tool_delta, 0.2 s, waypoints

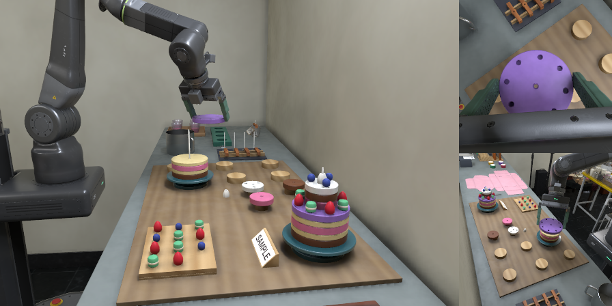R -61 159 1061, 22 85 48, 91 0 -42, 103. Base. Camera 357, 0 25 97, 100 0 0

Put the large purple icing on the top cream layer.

R468493465500500500490 B500500500
